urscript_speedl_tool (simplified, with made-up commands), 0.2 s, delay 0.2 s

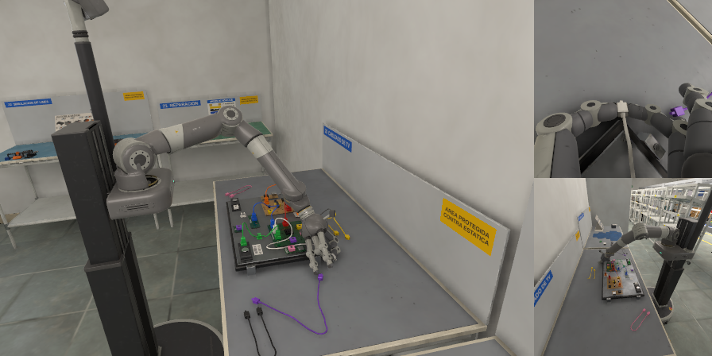R 199 722 1017, 45 72 -53, -56 -24 -79, 11, tips 0 -19 157, 30 94 176, 0 15 160, -30 99 175. Base. Camera 739, -2 36 93, 100 6 0

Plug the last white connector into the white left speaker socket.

speedl(in_tool([0.000, 0.000, 0.000, 0.00, 0.00, 0.00]), a=5)
rq_move(255)
set_thumb([0.000, 0.000, 0.000])
set_index([0.000, 0.000, 0.000])
set_middle([0.000, 0.000, 0.000])
set_ring([0.000, 0.000, 0.000])
set_base([0.000, 0.000, 0.00])
